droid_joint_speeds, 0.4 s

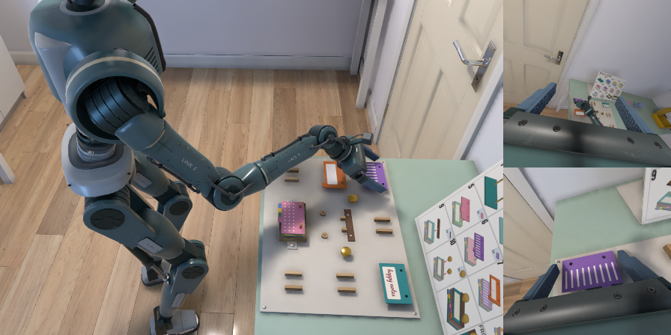R joints 31 11 -24 69 -15 -55 -132, 666 -251 27, 74 -27 -62, -35 -94 -1, 108. L joints 88 41 -33 122 76 -83 -128, 436 99 562, 72 -60 -36, -54 -80 27, 110. Torso joints 435. Base. Camera 105 -922 915, 19 66 -73, 95 -30 -1

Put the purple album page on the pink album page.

[0.00, 0.00, 0.00, 0.00, 0.00, 0.00, 0.00, 0.11, 0.00, 0.00, 0.00, 0.00, 0.00, 0.00, 0.00, 0.00, 0.000, 0.000, 0.000, 0.000]
